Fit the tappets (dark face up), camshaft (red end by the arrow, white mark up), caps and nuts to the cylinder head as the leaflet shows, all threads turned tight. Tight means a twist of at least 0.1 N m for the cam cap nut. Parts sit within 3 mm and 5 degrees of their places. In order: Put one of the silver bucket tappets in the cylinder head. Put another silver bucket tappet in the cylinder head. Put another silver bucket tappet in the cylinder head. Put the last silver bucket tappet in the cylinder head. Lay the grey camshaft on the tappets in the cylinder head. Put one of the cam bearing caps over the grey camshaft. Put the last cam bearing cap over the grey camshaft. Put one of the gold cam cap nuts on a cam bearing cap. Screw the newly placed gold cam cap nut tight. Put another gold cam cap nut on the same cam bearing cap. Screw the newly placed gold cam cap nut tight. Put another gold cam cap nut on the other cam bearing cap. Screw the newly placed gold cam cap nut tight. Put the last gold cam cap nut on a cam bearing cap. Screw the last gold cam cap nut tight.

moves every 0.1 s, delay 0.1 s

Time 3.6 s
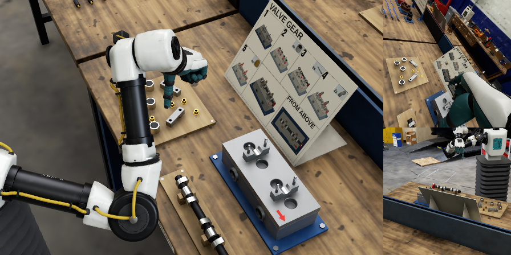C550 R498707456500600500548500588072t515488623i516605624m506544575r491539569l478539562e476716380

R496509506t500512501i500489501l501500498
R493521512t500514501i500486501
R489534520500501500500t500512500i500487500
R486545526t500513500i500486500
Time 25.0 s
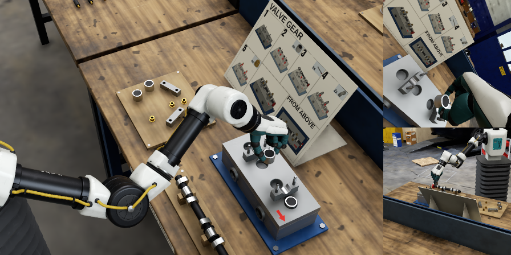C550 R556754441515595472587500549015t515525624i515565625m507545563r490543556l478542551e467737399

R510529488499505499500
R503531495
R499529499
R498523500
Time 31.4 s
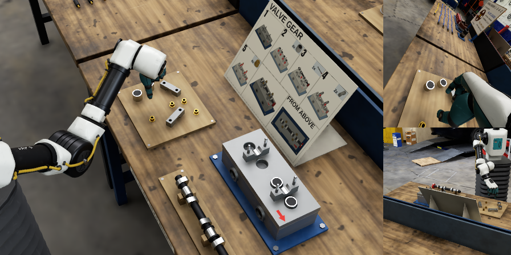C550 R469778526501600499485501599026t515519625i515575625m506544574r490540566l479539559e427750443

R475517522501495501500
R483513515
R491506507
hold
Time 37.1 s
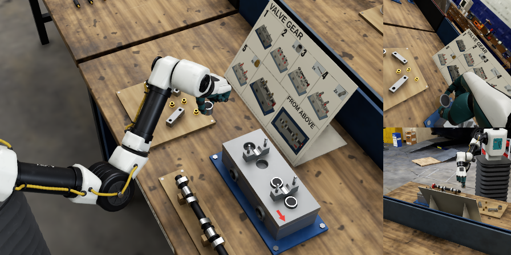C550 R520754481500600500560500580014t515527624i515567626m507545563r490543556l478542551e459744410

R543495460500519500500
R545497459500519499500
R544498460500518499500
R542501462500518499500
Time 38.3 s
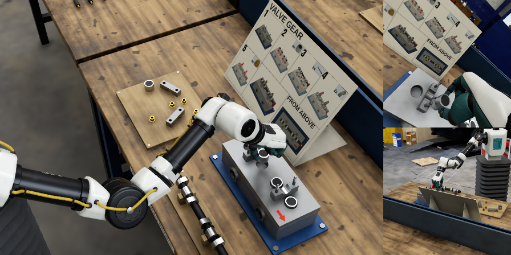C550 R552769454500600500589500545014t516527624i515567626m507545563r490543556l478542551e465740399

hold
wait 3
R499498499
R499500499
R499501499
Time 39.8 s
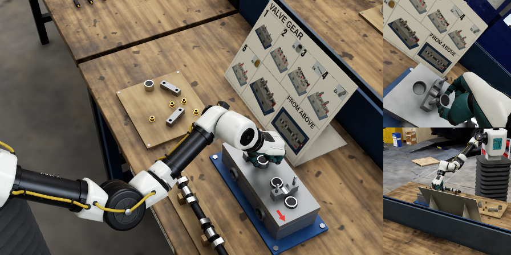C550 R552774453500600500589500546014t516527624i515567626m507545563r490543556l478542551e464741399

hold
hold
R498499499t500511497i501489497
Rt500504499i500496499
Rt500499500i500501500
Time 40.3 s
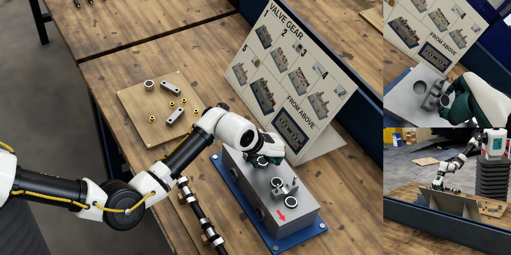C550 R552775453500600500589500546015t516526624i515567625m507545563r490543556l478542551e464741399

Rt500497500i500503500
Rt500495500i500505500
Rt499492500i500509500m500499505r500498504l500499502
Ri500509500m500499506l500498505
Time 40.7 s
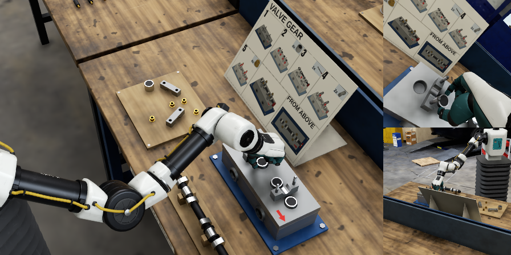C550 R552775453500600500589500546020t516522624i515570625m507545563r490543556l478542551e464741399

Rt499494500i500508500m500500506r500498507l500499504
R499497500m500500506r500500504
R499489500m500500505r500500502l500500502
R498478500t500501500i500499500m500499505r500499504l501499504
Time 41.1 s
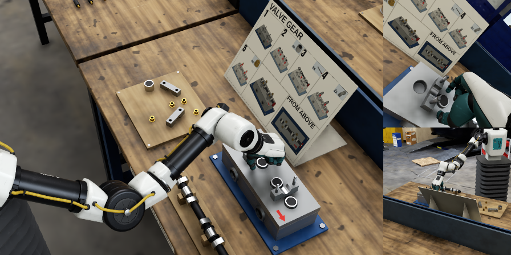C550 R552775453500600500589500545031t515516624i515579625m507544571r490541562l478540556e464741399

R498466500t500507500i500495500m500500502r500499503
R497460501t500502500i500497500r500499503
R492459507500497499500t500505500i500496500
R485465515499494499500t500498500i500499500
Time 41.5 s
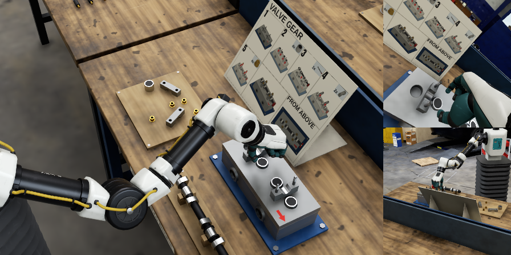C550 R552765453500600500589500545025t515520624i515575625m507544574r490540565l479539559e466738399

R474477526499489498500t500499500i500500501
R464488536498485497500t500498500i500501500
R458495543498482496500
R456497546498481495500
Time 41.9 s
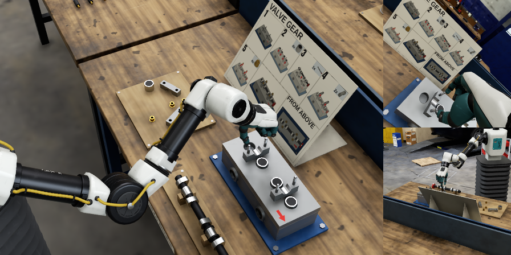C550 R542756464504600498581498559026t515519624i515575626m507544574r490540566l479539559e463741405

R456499546498481495500
R455501547498480495500
R456504546498480496500
R456507545498480495500
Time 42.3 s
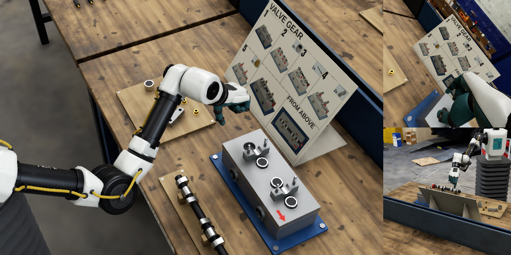C550 R526756482511599497563495578026t515518624i515575625m507544574r490540566l479539559e454747416

R456512544498481495500
R457515544498481495500
R457517543497481496500
R457518544497480495500
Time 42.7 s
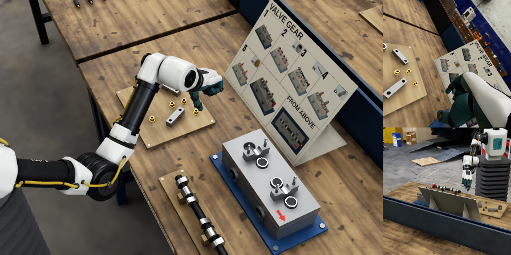C550 R512761497518598498544494590026t515518624i515575625m507544574r490540566l479539559e446751425

R457518543498480495500
R458518543498480495500
R459518542498480495500
R458518543498480495500
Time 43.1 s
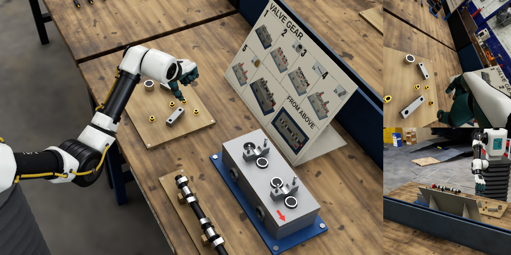C550 R494769516525597500515496599026t515518624i515575625m507544574r490540566l479539559e431752438

R458519543498480495500
R458518543498481495500
R461520539499484496500
R465520535499488497500
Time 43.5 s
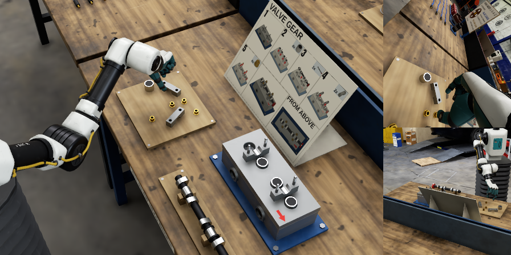C550 R479777533530595504489499599026t515518624i515575625m507544574r490540566l479539559e421748448

R473518526500493499500
R482512517500497499500
R491507508
hold
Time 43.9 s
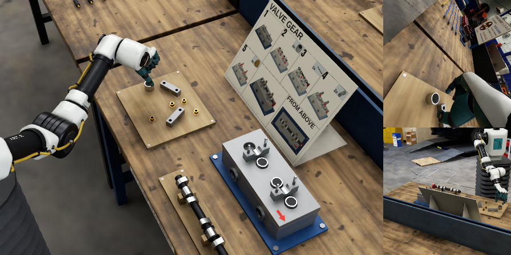C550 R470784542532595506480500598026t515518624i515575625m507544574r490540566l479539559e417745452

hold
hold
R499504499
R499509499
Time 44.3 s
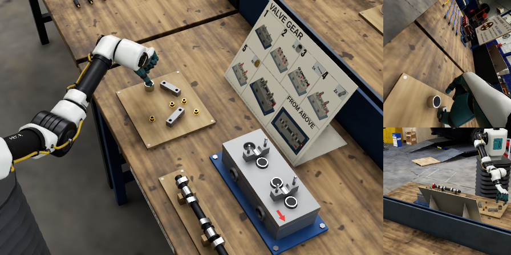C550 R470784543532595506480500598026t515518624i515575625m507544574r490540566l479539559e417745452

R499513499
R499512499
R499511499
R499509499
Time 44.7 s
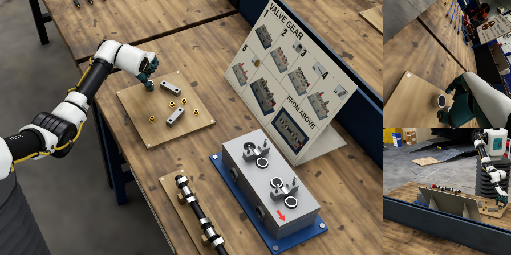C550 R470790543532595506480500598026t515518624i515575625m507544574r490540566l479539559e417746451

R499505499
hold
hold
R498498500t500505500i500495500
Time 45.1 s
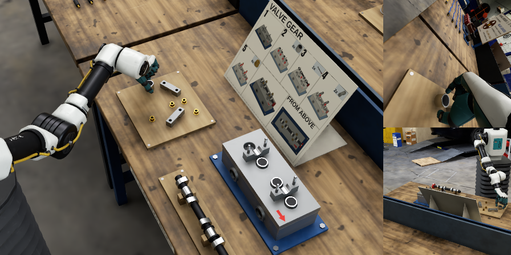C550 R470792543532595506480500598026t515518624i515575625m507544574r490540566l479539559e418746451

hold
Rt500505500
Rt500504500i500495500
Rt500504500
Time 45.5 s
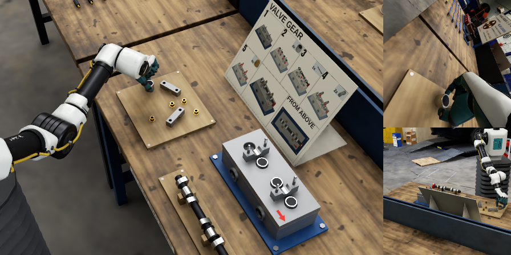C550 R470792543532595506480500598018t515524624i515570625m507544574r490540566l479539559e417746451

Rt500504500i500495500
Rt500501500i500499500
Rt501505499i501494499m500500499r500500499l500500499
Rt501511497i502489497m500500497r500500497l500500497
Rt501514496i502486496l501500497
Rm500500497r500500497
Rt501514496i502486496m500500497r500500497l501501498
Rt501514497m500500497l500500498
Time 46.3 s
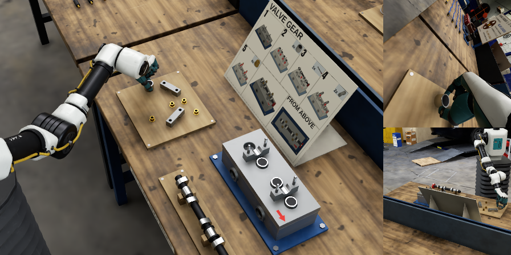C550 R470792543532595506480500598014t515527624i516567625m507544570r490540562l479539556e417746451

Ri501486496m500500497r500500497l500500498
Rm500500497r500500497l500500498
hold
R499493499m500500497r500501498l500501498
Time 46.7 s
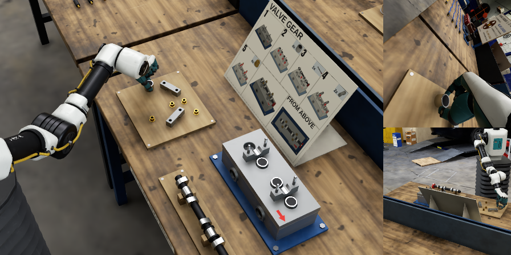C550 R470792543532595506480500598014t515527624i515567625m507544566r491540559l479540554e417746451

R500485499
R503476496501502500500
R508471490500505500500m500501498r499501499l500501499
R517470481500510500500
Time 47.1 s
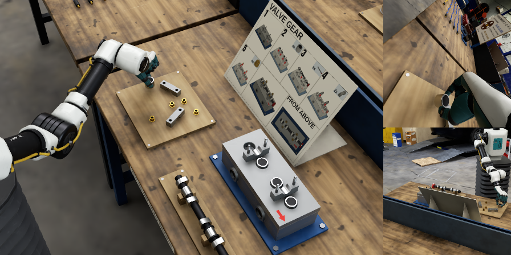C550 R471785541532595506483499599014t515527624i515567625m507544564r490541557l479541552e418747450

R527471472500514500500
R535474464500518500500r500501499l500501499
R538476461500520500500
R538477461499520500500
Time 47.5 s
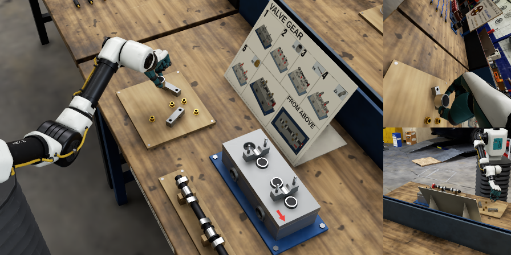C550 R484775529532595499504499600014t515527624i515567625m507545562r490542556l478542551e422750445

R538476461499520500500
R538477461499520500500
R538477460500520500500
R538476461500520500500
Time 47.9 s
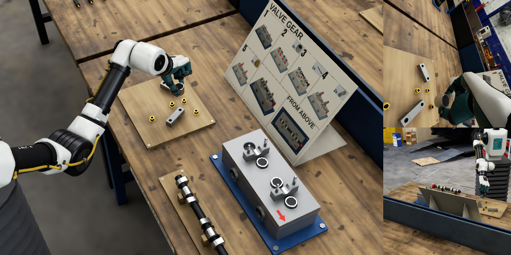C550 R497768516531595492527500596014t515527624i515567625m507545562r490542556l478542551e428751441

R539476461500520500500
R538476462499520499500
R538477461499520499500
R538478461500520500500
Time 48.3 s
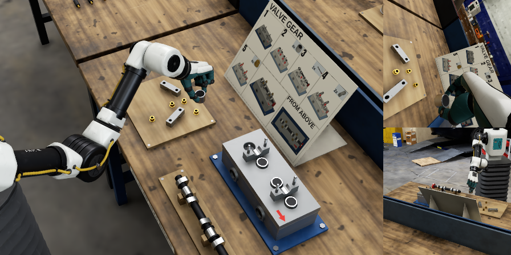C550 R514759499527595483554500584014t515527624i515567625m507545562r490542556l478542551e440748435

R539480460500520500500
R539484460500520500500
R540488460499520499500
R540493460499520499500
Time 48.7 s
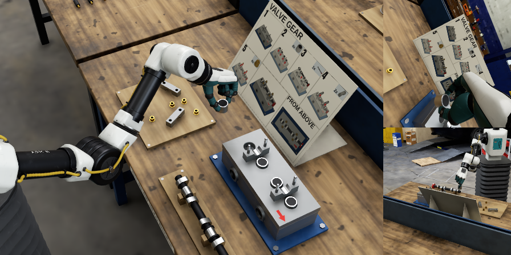C550 R529753483521595476575500567014t515527624i515567625m507545562r490542556l478542551e450743430

R538499461500520500500
R531507467500517500500
R523516475500512499500t500514496r500501499
R513525485500507499500
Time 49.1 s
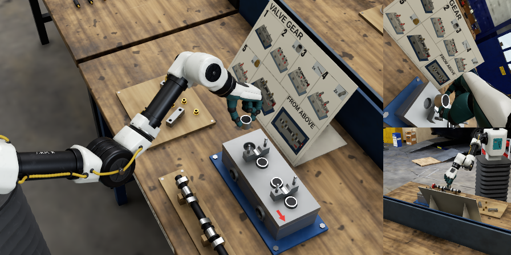C550 R543756470515595472588500548014t515527624i515567625m507545562r490542556l478542551e456739426

R505530493
R500529498
R498525499
R498516500
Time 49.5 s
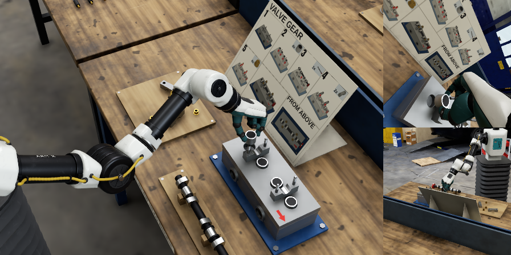C550 R544768468514595472589500546014t515527624i515567625m507545562r490543555l478542551e455742423

R498507500
hold
hold
hold
hold
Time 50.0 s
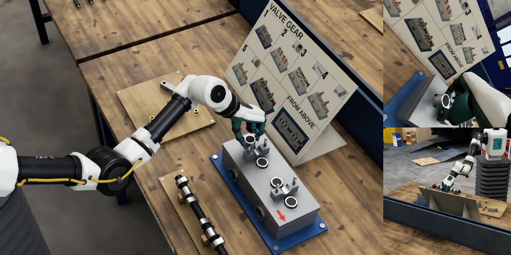C550 R544770469515595472589500546014t515527624i515567625m507545562r490543555l478542551e454743423

hold
R499499499
R500500499
R500502499
R499502500
R498503500
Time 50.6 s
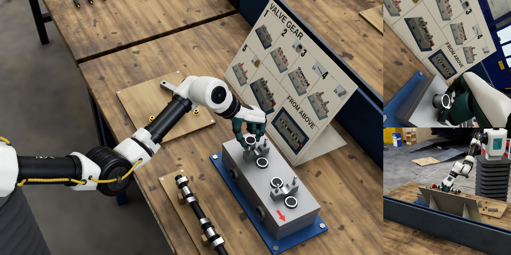C550 R545771468515595472589500546014t515527624i515567625m507545562r490543555l478542551e454743423

R498504500
R498504499
R499504499
R499503499
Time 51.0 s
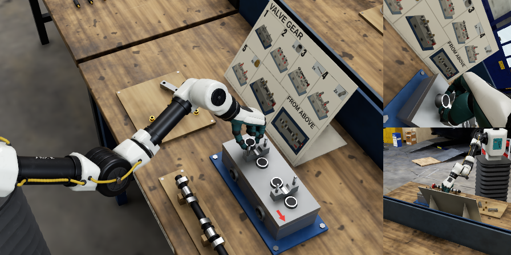C550 R544774468515595472589500546014t515527624i515567625m507545562r490543555l478542551e454744423

R499503500
R498501500
hold
hold
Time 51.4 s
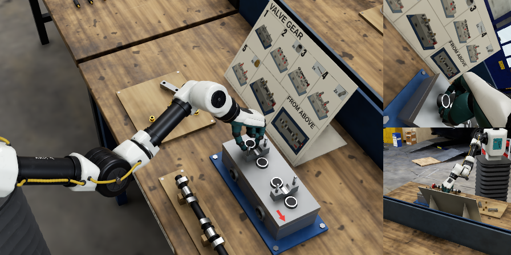C550 R544775469515595472589500546015t514526624i515567625m507545562r490543555l478542551e454744423

Rt501510498i502489498
Rt500504499i500496499
Rt500499500i500501500
Rt500497500i500503500
Rt500495500i500505500
Rt501492500i500508500m500499505r500499504l500498504
Rt501492500i500509500m500499506l500499503
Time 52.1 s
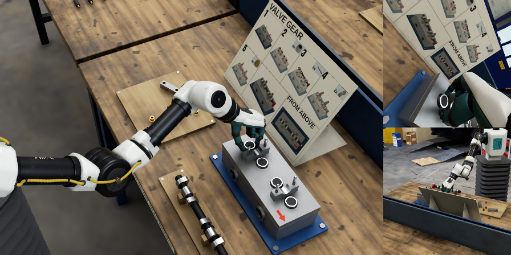C550 R544775469515595472589500546022t514521624i515571625m507545563r490542556l478542551e454744423

Ri501507500m499500506r500498507l501498506
R499497499t502496500i501505500m499500506r500499503l500500503
R498491499m500500505l500500503
R498483499t501504500i500498500m500499504r500500504l500499503
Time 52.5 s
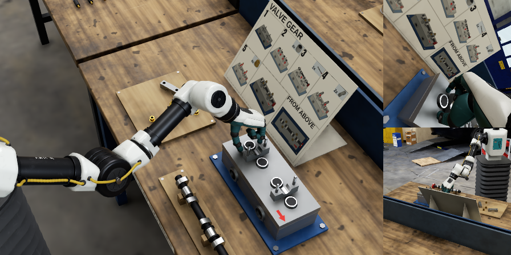C550 R544775468515595472589500546031t516516624i515579625m506544572r490541562l478540556e454744423

R499471500t500511499i500491499m500499500r500500502l501499501
R499463500t500516498i501485498m500500497r500501499l501500498
R498460500t499501500i500499500m500500501r500500502l501500501
R498461499t499493501i499505501r500500502l500500502
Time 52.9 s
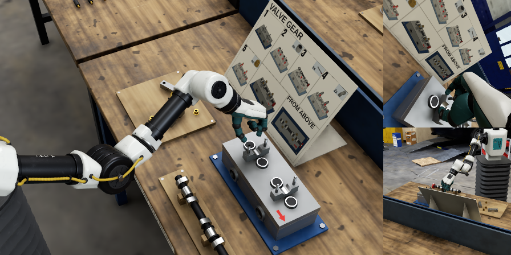C550 R545765469515595472589500546014t516527623i516568624m506543571r490541563l479540557e455742423

R498468499m500500502r500499503l500500502
R499477499m500500501l500500501
R498487500
R499493500
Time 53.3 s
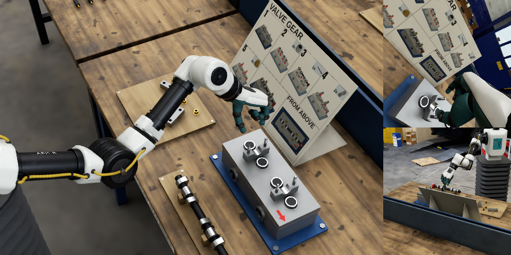C550 R544754468515595472589500546026t515519624i515575625m506543574r490540566l479539559e457738425

hold
hold
B500500499
B498499489
B496498472
